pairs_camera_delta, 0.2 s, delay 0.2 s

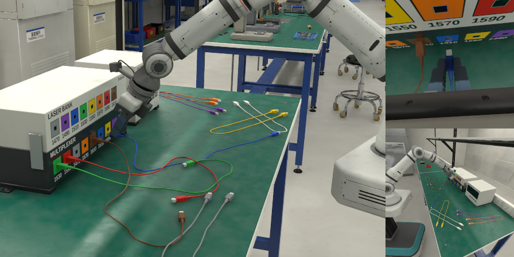R -197 6 1378, -50 77 40, 28 -30 91, 11. Base. Camera 521, 3 -95 -32

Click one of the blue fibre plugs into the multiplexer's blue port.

position x=-4 y=+2 z=+1 rotation rx=+0.2 ry=-0.1 rz=-0.2 grip=-11
